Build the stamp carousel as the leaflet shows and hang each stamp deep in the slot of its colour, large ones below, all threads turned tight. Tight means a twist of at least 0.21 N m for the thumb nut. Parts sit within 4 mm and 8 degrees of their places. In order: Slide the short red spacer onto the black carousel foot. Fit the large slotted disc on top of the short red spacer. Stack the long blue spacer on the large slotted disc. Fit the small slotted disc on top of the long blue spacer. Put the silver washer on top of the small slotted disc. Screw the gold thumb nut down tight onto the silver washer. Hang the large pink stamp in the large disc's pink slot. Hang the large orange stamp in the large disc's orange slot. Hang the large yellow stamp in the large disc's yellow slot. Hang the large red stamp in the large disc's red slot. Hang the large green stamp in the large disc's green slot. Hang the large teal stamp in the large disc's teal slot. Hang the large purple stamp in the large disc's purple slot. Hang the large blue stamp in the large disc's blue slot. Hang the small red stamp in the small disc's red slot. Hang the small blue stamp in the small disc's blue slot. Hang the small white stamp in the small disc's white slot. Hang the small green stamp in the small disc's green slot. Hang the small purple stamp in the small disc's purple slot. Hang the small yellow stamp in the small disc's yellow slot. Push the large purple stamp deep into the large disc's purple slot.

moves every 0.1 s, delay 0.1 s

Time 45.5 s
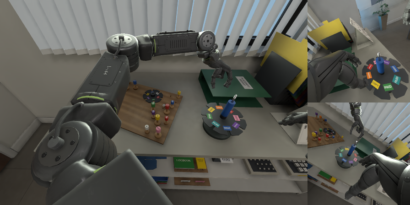C545 R594578293482598501507500600081t513490603i518589604m503590605r489590602l476588586e604517197 L569586362505595468401500483047t513490604i520430606m505431605r492466552l482467548e473545347 E549545

L443528530503502501500l500500501
L443529529503503500500r500500502l500500501
L442530528504503501500l500500501e466513497
L442531528504502501500e468511496
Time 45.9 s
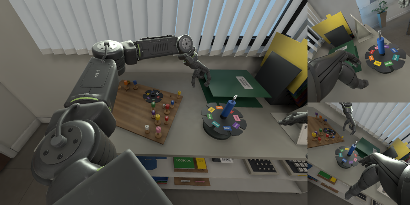C545 R594578293482598501507500600081t513490603i518589604m503590605r489590602l476588586e604517196 L551594372504596471401500486048t513491604i520430606m505431605r492466554l482467549e461550347 E549545

L442531528504502501500
L443530528504502501500
L443530528504502501500
L443530528504502501500
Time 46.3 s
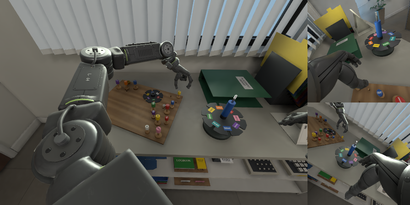C545 R594578293482598501507500600081t513490603i518589604m503590605r489590602l476588586e604517197 L534604381503597475401500488048t513491604i520430606m505431605r492466555l482467550e451554346 E549545

L442531528504502501500
L442531528503503500500
L444530527503503500500
L449528524503502501500
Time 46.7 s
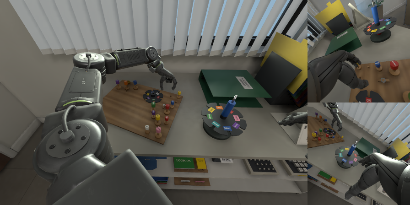C545 R594578293482598501507500600081t513490603i518589604m503590605r489590602l476588586e604517197 L516614391502598479400500490048t513491604i520430606m505431605r492466555l482467550e445558344 E549545

L457524521503501501500
L466520516503501501500
L475515512
L484511507e505501500
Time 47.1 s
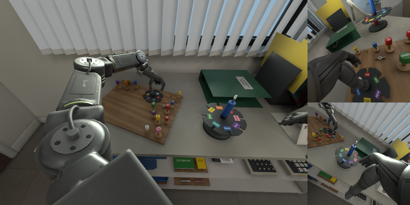C545 R594578293482598501507500600081t513490603i518589604m503590605r489590602l476588586e604517196 L502622398502598481400500492048t513491604i520430606m505431605r492466555l482467550e444561344 E549545

L490507503e505500502
L495503501501500500500
hold
hold
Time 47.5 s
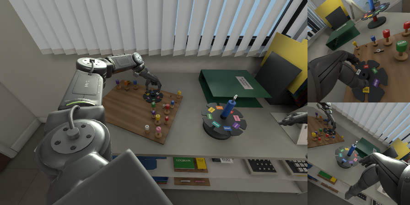C545 R594578293482598501507500600081t513490603i518589604m503590605r489590602l476588586e604517196 L498625400502598482400500493048t513491604i520430606m505431605r492466555l482467550e445562344 E549545

hold
hold
hold
hold
L501499498
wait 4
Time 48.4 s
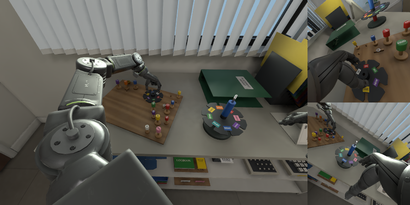C545 R594578293482598501507500600081t513490603i518589604m503590605r489590602l476588586e604517196 L498625400501598482400500493048t513491604i520430606m505431605r492466555l482467550e445562344 E549545

L501506499t500495500i500504500m501505500
L501513499
L501517499t500495500m500505500
L500516499t500496500i500506500m500506500
L500512498t500496500i500506500m500505500
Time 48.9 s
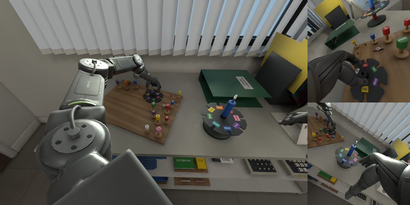C545 R594578293482598501507500600081t513490603i518589604m503590605r489590602l476588586e604517196 L498628400502598482400500493039t513486604i520434606m506435605r492466555l482467550e446563344 E549545

L500508498t500496500i500507500m500506500
Lt500496500i500507500m500506500
L500501499t499496500i500507500m500506500
Lt499496500i500507500m500506500
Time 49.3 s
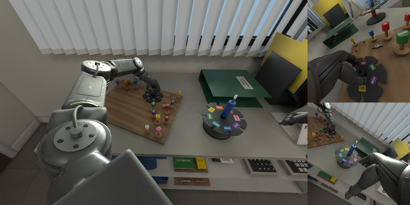C545 R594578293482598501507500600081t513490603i518589604m503590605r489590602l476588586e604517196 L498632400501598482400500493027t513482604i520442606m505442606r492466555l482467550e447565344 E549545

Lt500496500i500507499m500500499
Lt500497499i500504498m500503498
Lt501490498i499506498m500506498r500499498l500500499
Lt501488497i499507498m499507498r500500497l501500498
Lt501487497i498508498m499507498
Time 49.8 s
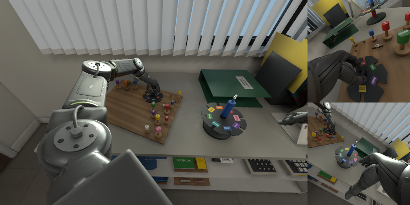C545 R594578293482598501507500600081t513490603i518589604m503590605r489590602l476588586e604517196 L498632400501598482400500493022t513480604i520446606m506444605r492466555l482467550e447565344 E549545

L500496498t501485496i498509497m499508497r500500498l501500498
L505483494500495500500m500508497r500500498l500500498
L511468490500489500500r500500498
L522455482500484500500r500500498l500500498
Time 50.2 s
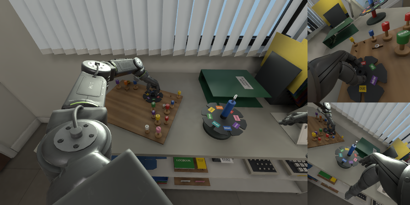C545 R594578293482598501507501600081t513490603i518589604m503590605r489590602l476588586e604517196 L498631400501598482400500492020t513479604i520446606m505445605r492466552l483467547e446564344 E549545

L533450474500482500500
L540449469501482500500t501484495r500500498l500499498
L544450467500482499500
L546451466500481499500
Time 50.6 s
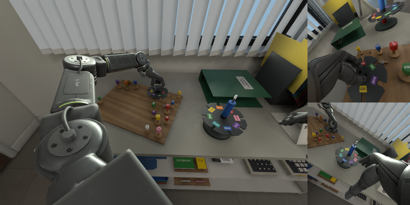C545 R594578293482598501507500600081t513490603i518589604m503590605r489590602l476588586e604517196 L507618394503599483403499475020t513479604i520447605m505446605r492466550l482467545e437558341 E549545

L546452465500481499500r500499499l500499499
L547452464500481499500
L547453464500481499500e511487504
L548455464500481499500e517485507
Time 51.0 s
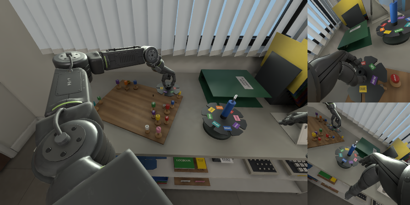C545 R594578293482598501507501600081t513490603i518589604m503590605r489590602l476588586e604517197 L521604384507599485410499456020t513479604i520447605m505446605r492466548l482465544e435554340 E549545

L550457463500481499500r499499499l500500499e526483510
L550460462500481499500e532482511
L552462461500481499500
L552464461500481499500
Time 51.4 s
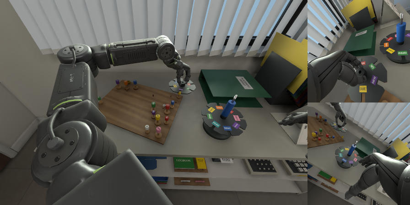C545 R594578293482598501507501600081t513490603i518589604m503590605r489590602l476588586e604517197 L536591373510599486421499439020t513479604i520447605m505446605r491465547l482465543e441550343 E549545

L553467460500481499500
L555469459500481499500
L556473458500481499500e564473503
L557476457500481499500e569464496
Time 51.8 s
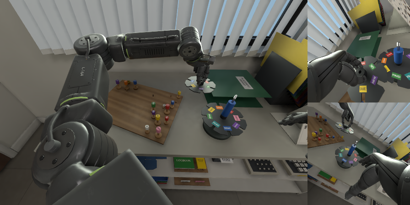C545 R594578293482598501507501600081t513490603i518589604m503590605r489590602l476588586e604517197 L552580362513599488435500424020t513479604i520447605m505446605r491465547l482465543e455544346 E549545

L556480457500481500500e570455488
L551486461501483500500e566454481
L544492466501485500500e558457477
L533500475501488499500e545468479
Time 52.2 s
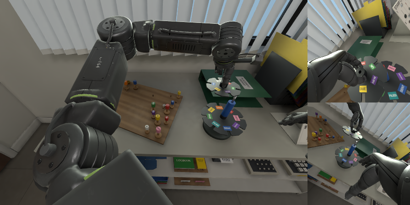C545 R594578293482598501507501600081t513490603i518589604m503590605r489590602l476588586e604517197 L570574349515598491451499413020t513479604i520447605m505446605r491465547l482465543e476532344 E549545

L522505483500491499500e533480484
L512508490500494499500
L505507495
hold
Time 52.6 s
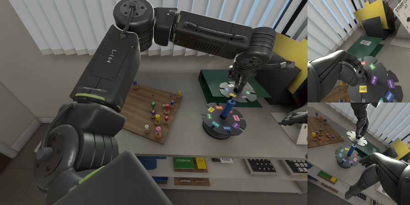C545 R594578293482598501507500600081t513490603i518589604m503590605r489590602l476588586e604517197 L579576343516598493461500408020t513479604i520447605m505446605r491465547l482465543e488523339 E549545

L500502498
hold
hold
hold
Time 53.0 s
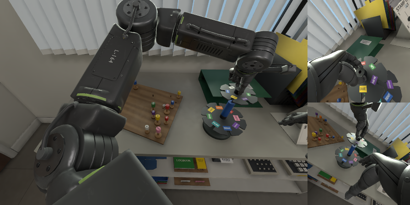C545 R594578293482598501507500600081t513490603i518589604m503590605r489590602l476588586e604517197 L579577342516598493462500407020t513479604i520447605m505446605r491465547l482465543e488524338 E549545

hold
hold
L499499500500499500500
L498499500
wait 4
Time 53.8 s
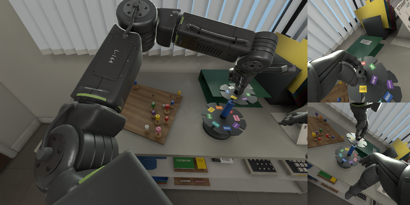C545 R594578293482598501507500600081t513490603i518589604m503590605r489590602l476588586e604517197 L579577342516598493463500407020t513479604i520447605m505446605r491465547l482465543e488524338 E549545

L500499500501502501500
L501499501502505502500
L501501501503506503500
L500503500
L500505500
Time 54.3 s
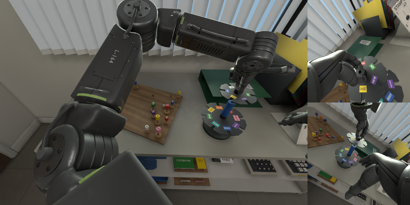C545 R594578293482598501507500600081t513490603i518589604m503590605r489590602l476588586e604517197 L579577343514599494459501409020t513479604i520447605m505446605r491465547l482465543e489524338 E549545

L499506499500501500500
L499507499
L499507499
L499507499
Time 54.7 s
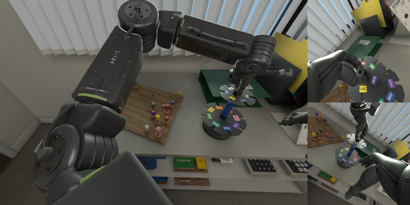C545 R594578293482598501507500600081t513490603i518589604m503590605r489590602l476588586e604517197 L580579343513599495458501409020t513479604i520447605m505446605r491465547l482465543e489525339 E549545

L499507499
L499507499
L499507500
L499507500
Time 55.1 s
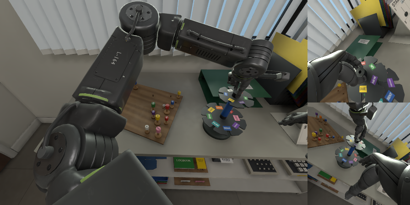C545 R594578293482598501507500600081t513490603i518589604m503590605r489590602l476588586e604517197 L580581343513599494457501410020t513479604i520447605m505446605r491465547l482465543e489526339 E549545

L499508499
L499506499
L499504499
hold
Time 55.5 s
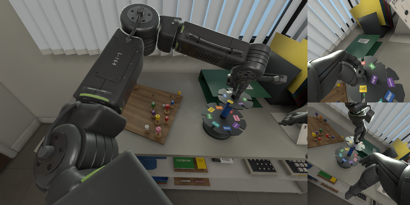C545 R594578293482598501507500600081t513490603i518589604m503590605r489590602l476588586e604517197 L580583343514599495458501409020t513479604i520447605m505445605r491465547l482465543e490527340 E549545

hold
hold
hold
L499504499501500501500t500485496r500499500
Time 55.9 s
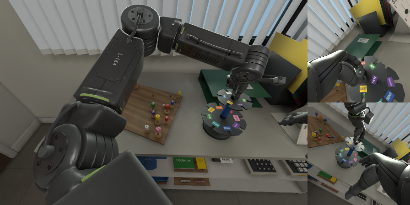C545 R594578293482598501507500600081t513490603i518589604m503590605r489590602l476588586e604517197 L580584343513599494458501409020t513479604i520447605m505445605r491465547l482465543e490527339 E549545

L500509499501499502500
L500512499
L500511499501499502500
L499507499
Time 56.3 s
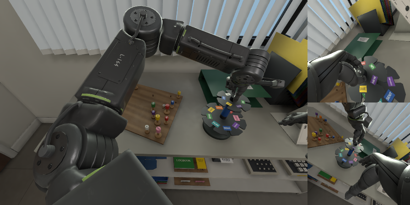C545 R594578293482598501507500600081t513490603i518589604m503590605r489590602l476588586e604517197 L580587343512599495458501409020t513479604i520447605m505445605r491464547l482465543e491528339 E549545

L499504499501500501500
L499502499
hold
hold
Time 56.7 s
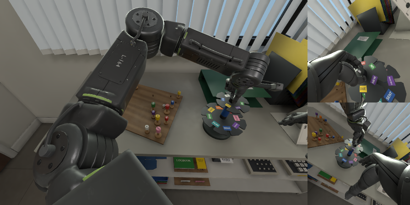C545 R594578293482598501507500600081t513490603i518589604m503590605r489590602l476588586e604517197 L580589343511599496458501409020t513479604i520447605m505445605r491464547l482465543e492529339 E549545

Lt500488497i499506498m500505498
L499499500t500496499i500502499m500502499
Lt500501500i500499500m500499500
L499498500t500501500i500499500m500499500
L499497499t500502500i500498500m500498500
L499495499t500502500i500498500m500498500
L498486499t500505500i500493500m500494500r500501501l500500501e499492497
L496476501t500510500i500487500m500489500r500500503
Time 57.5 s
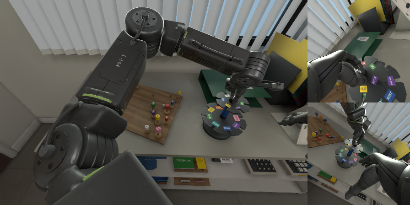C545 R594578293482598501507500600081t513490603i518589604m503590605r489590602l476588586e604517197 L580588343511599496458501409026t513482604i520444605m505443605r491464547l482465543e492529339 E549545

L490470504i500488500m500489500r500501504l500501503
L484470508t500505500r500501502l501503504
L483480508r500502504l501502505
L486490507
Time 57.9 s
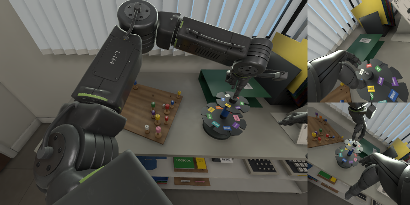C545 R594578293482598501507500600081t513490603i518589604m503590605r489590602l476588586e604517197 L577579344511599496458501409047t512491604i520431605m505431605r491465551l482467546e488525339 E549545

L491497504r500501503
Lr500500502l500500501
Ll500500501
Lr500500501
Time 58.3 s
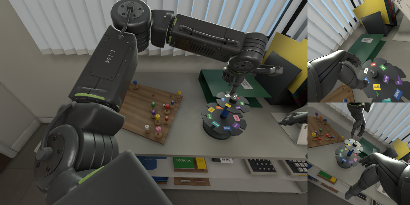C545 R594578293482598501507500600081t513490603i518589604m503590605r489590602l476588586e604517197 L574578346511599496458501409048t512491604i520431605m505431605r492466555l482468549e485524340 E549545

Lr500500501
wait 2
Lt500502501i499497501m500504499
Lt500508501i497490501m499515491
Lt500514500i495484499m499527477
Lt500516499i494485498m500527466
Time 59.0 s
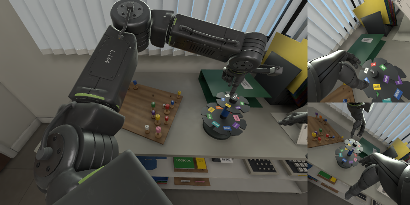C545 R594578293482598501507500600081t513490603i518589604m503590605r489590602l476588586e604517197 L574578346511599496458501409051t512496605i518424606m504441600r492466555l482468550e485524340 E549545

Lt500512498i495490498m500517468
Li498495499m500505482
Li499499499m501501492
Lm501500497
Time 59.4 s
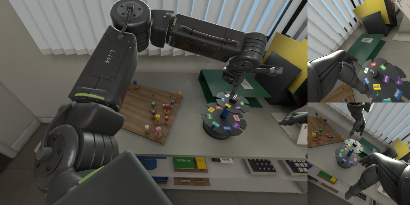C545 R594578293482598501507500600081t513490603i518589604m503590605r489590602l476588586e604517197 L574578346511599496458501409060t512510603i513411604m504463565r492466555l482468550e485524340 E549545

L497500500t500493501i499502501
L483501508t500490498i499507501
L467504517501500501500t501487494i500513495e470503507
L454507524t500487487i500515489
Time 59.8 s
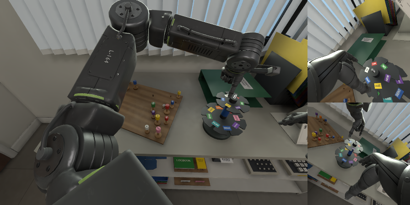C545 R594578293482598501507500600081t513490603i518589604m503590605r489590602l476588586e604517197 L572579347511599496458501409050t512502603i512416605m505463563r492466555l482468550e483525340 E549545

L448511527501500502500t500489488i500512487
L446515528501501502500t501489493i501510492
L446517528501501503500t501489497i501510497
L446518528t501492499i501510499e449520503
